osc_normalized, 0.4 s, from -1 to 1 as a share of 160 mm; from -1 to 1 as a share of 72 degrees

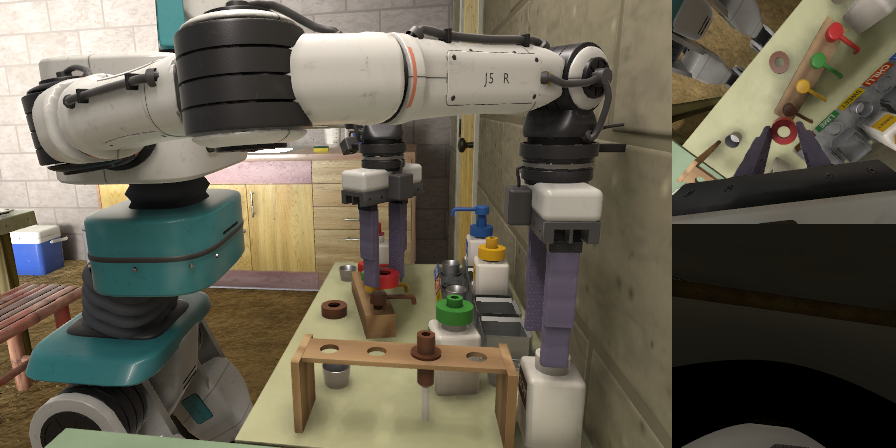R 556 -282 121, 0 0 -100, -10 -100 0, 69. L 391 -49 109, 0 -1 -100, 68 73 0, 46. Base. Camera 384 -769 359, -9 97 -23, 100 8 -3

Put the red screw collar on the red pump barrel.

[0.000, 0.000, 0.000, 0.000, 0.000, 0.000, -0.07, -0.023, 0.523, 0.109, -0.001, -0.004, 0.654, 0.40, 0.000, 0.000, 0.000]
